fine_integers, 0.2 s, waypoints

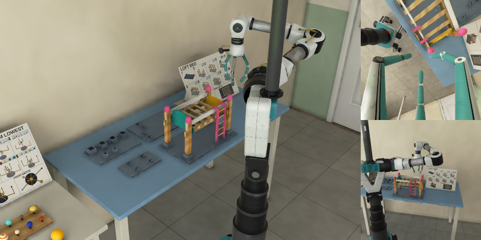R 175 -485 350, 0 0 -100, -6 -100 0, 60, tips 0 -36 199, 32 18 199, -32 18 199. Base. Camera -35 1464 1296, 21 -83 -52, -97 -25 0
17534,-48495,35025,-31377,1005,-21,5991,0,-3611,19940,3158,1814,19943,-3159,1836,19937,0,0,0

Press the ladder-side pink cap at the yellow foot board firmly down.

17906,-49356,34210,-31385,1005,-33,5082,0,-3111,19940,2758,1614,19943,-2759,1636,19938,4,7,0
